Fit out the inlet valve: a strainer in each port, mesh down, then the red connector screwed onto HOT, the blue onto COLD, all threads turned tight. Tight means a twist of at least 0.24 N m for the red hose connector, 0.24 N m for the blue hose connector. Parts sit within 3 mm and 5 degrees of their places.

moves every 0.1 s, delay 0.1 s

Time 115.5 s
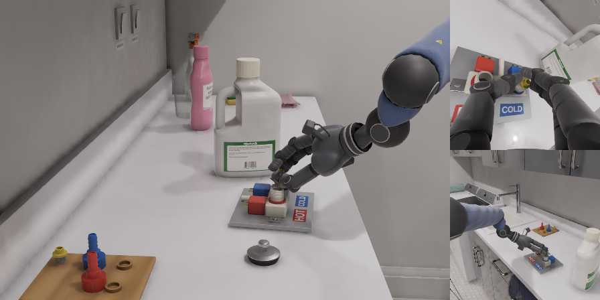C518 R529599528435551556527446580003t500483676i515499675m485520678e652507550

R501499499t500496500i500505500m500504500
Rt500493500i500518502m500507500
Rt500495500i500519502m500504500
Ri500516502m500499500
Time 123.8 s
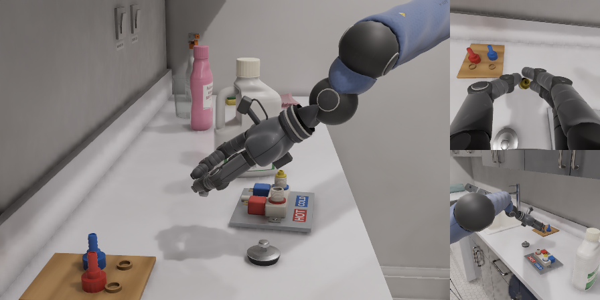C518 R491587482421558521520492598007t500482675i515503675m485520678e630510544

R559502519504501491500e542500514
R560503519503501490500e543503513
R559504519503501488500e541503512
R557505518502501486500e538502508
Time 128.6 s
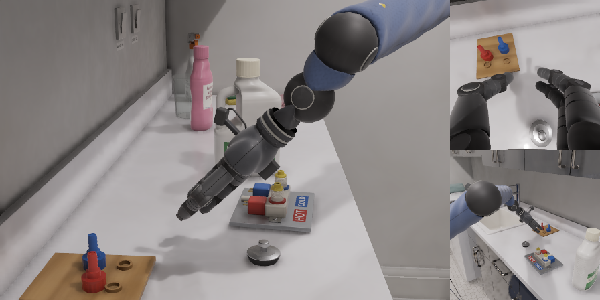C518 R485594466434574516533509594045t500465677i515533678m485533678e612505530

R460508456487505489500e453509467
R465507460488505490500
R472506468491504492500
R480504478494503494500
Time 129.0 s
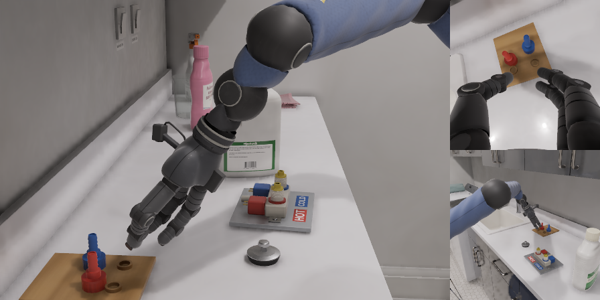C518 R470597449446584506541520589045t500465677i515533678m485533678e592507515

R490501488497502497500
R497499494
R500499498
R500499499500500500500
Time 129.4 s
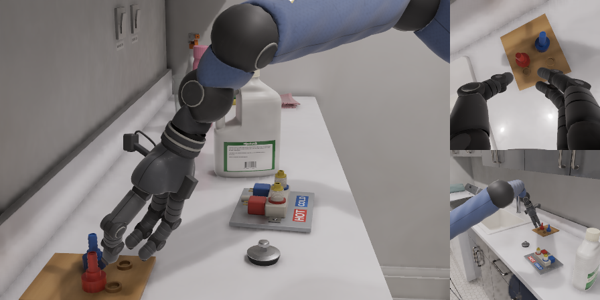C518 R463600441454589502547523585045t500465677i515533678m485533678e585509509

hold
hold
R496500499500500496500
R490501500499500491500
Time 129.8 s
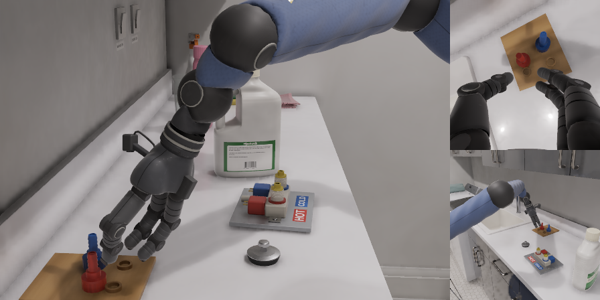C518 R463600441454589502547523585045t500465677i515533678m485533678e585509508

R484503500499500486500
R482504501500500483500e469503457
R481504499500500482500e467499444
R482505500499500482500e467498434
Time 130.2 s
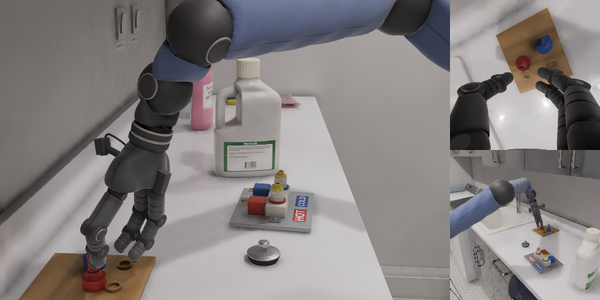C518 R457602442471596501550515585045t500465677i515533678m485533678e576510497

R482505500499500483500e466503428
R484506500500501486500e466513430
R489509499501500491500e474515448
R495514499501500495500e483515471
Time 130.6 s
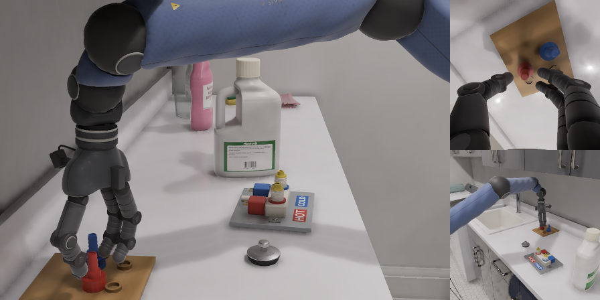C518 R450604443495600499553503585045t500465677i515533678m485533678e563511469

R500515500e490512490
R501514500
R501508499
R501502498500500500500
